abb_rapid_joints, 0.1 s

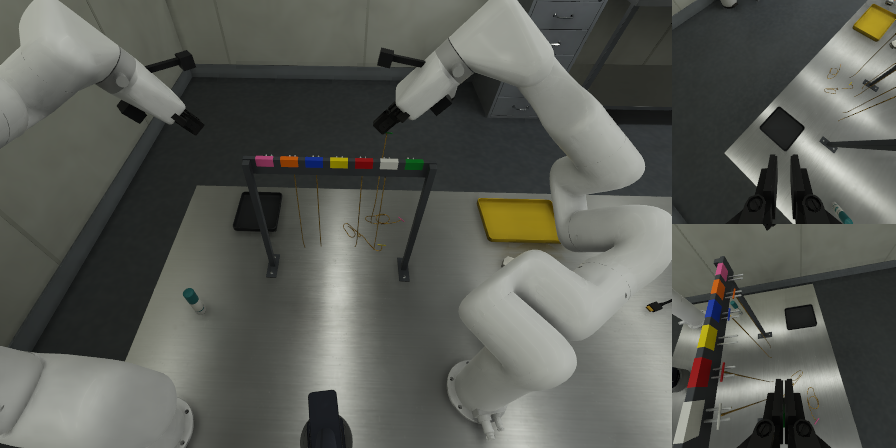R joints -62 87 128 109 -53 87 -13, 506 -180 388, 7 66 -75, 96 -24 -12, 1. L joints 12 -8 -11 109 28 62 -66, 566 231 378, 28 -44 -85, -85 -53 0, 13. Camera -85 -9 802, 62 -7 -78, -11 -99 0
T_ROB_R: MoveAbsJ [-61.6,87.0,128.0,109.3,-53.1,87.2,-13.4], vmax, fine, tool0;
T_ROB_R: g_MoveTo 1.5;
T_ROB_L: MoveAbsJ [12.4,-7.8,-10.6,109.5,27.8,62.4,-66.0], vmax, fine, tool0;
T_ROB_L: g_MoveTo 13.0;

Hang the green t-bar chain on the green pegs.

T_ROB_R: MoveAbsJ [-65.4,89.0,130.8,110.9,-47.9,92.2,-16.1], vmax, fine, tool0;
T_ROB_R: g_MoveTo 0.0;
